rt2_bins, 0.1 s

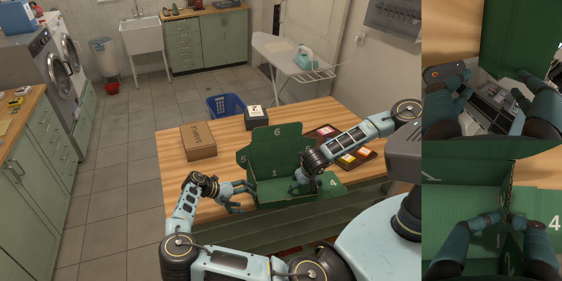R 464 -109 917, 32 -15 -93, -25 -96 7, 0, tips 19 8 121, 19 21 130, -19 71 129, -19 -59 131. L 462 159 973, -19 -78 -59, -1 -60 80, 76, tips 18 50 131, 19 -43 131, -19 -42 131, -19 43 131. Base. Camera -93 470 1756, 74 -27 -62, -40 -91 -8

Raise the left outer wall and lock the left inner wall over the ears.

0 128 128 128 128 128 128 255 128 128 128 128 128 128 128 128 128 128 129 129 133 127 129 126 127 126 94 128 127 128 128 128 128 128 128 128 128 128 128 128 128 128
